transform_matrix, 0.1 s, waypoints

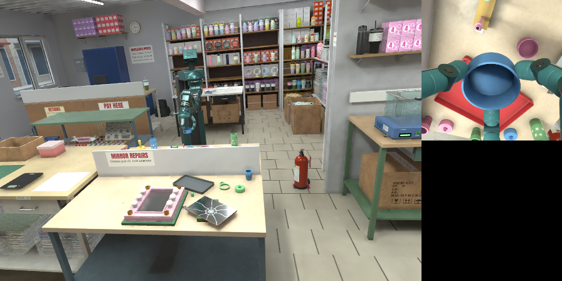R 615 -341 275, 0 0 -100, -68 74 0, 54, tips 0 -36 152, 30 17 152, -30 17 152. Base. Camera 2277 -977 827, -84 41 -35, 47 88 -9
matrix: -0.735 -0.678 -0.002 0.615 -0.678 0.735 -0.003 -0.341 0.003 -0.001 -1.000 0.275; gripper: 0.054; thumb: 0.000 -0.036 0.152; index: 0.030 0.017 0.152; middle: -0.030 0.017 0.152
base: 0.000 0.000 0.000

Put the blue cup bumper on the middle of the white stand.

matrix: -0.741 -0.672 0.002 0.615 -0.672 0.741 0.003 -0.339 -0.004 0.001 -1.000 0.275; gripper: 0.039; thumb: 0.000 -0.024 0.149; index: 0.018 0.006 0.147; middle: -0.018 0.008 0.148
base: 0.001 0.000 -0.045
